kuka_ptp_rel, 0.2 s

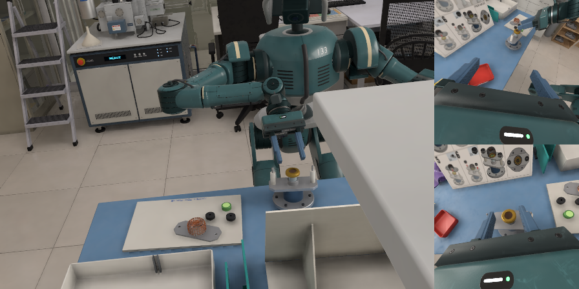R joints 93 45 -87 124 -138 81 80, 524 -130 134, 80 5 -59, 6 -100 -1, 51. L joints 41 47 -5 110 -78 85 -29, 463 206 204, 32 -83 -46, -94 -34 -3, 110. Torso joints 314. Camera 1476 -317 719, -88 0 -48, 6 99 -10

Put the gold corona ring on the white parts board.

R: PTP_REL {A1 -2.14, A2 -0.52, A3 -1.11, A4 -1.78, A5 -2.75, A6 -1.87, A7 0.19}
L: PTP_REL {A1 -0.11, A2 -0.01, A3 0.02, A4 0.02, A5 -0.03, A6 -0.04, A7 -0.06}
